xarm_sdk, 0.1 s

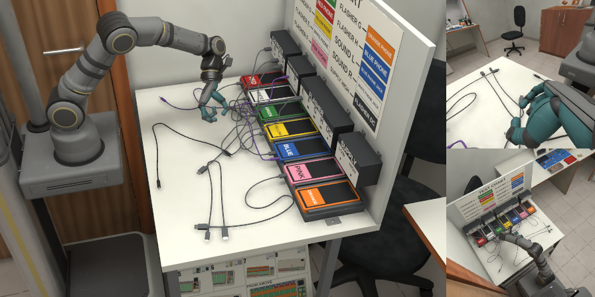R 482 -56 929, 43 -57 -70, -89 -37 -25, 10, tips 14 23 91, 15 55 91, 5 36 62. Base. Camera 255 -1139 1760, 16 74 -65, 97 -22 -1
arm.set_servo_cartesian([482.3, -55.5, 929.0, -160.1, -42.0, -81.1])
arm.set_gripper_position(103)
arm.move_thumb(14.2, 23.5, 90.7)
arm.move_index(14.7, 55.3, 91.3)
arm.move_middle(5.2, 36.4, 61.9)
base.move(0.0, 0.0, 0.0)

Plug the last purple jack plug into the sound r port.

arm.set_servo_cartesian([512.1, -50.8, 927.6, -156.2, -46.8, -67.3])
arm.set_gripper_position(102)
arm.move_thumb(14.4, 22.9, 90.4)
arm.move_middle(4.9, 36.4, 62.8)
base.move(-0.1, -0.2, 0.0)
